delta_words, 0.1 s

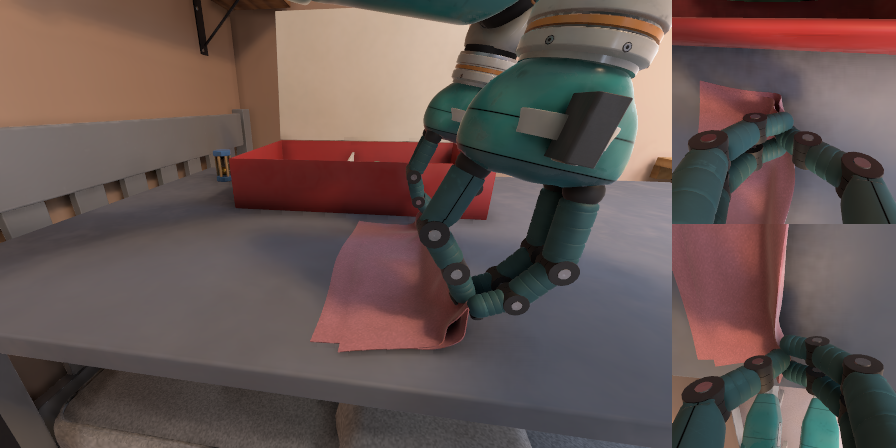R 98 126 183, -20 98 2, 97 20 -15, 0, tips 0 -4 142, 12 5 145, -12 5 144. L 128 125 373, -19 98 11, 97 20 -13, 0, tips 0 2 142, 12 -1 143, -12 -5 144. Base. Head 8 22. Camera 965, 0 37 93, 100 0 0

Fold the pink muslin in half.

R right 10 down 6 near 1 tipright 2t500515492i500487494m500487494 L right 9 down 6 near 1 tipnear 1 tipright 2t500487492i500508496m500513494
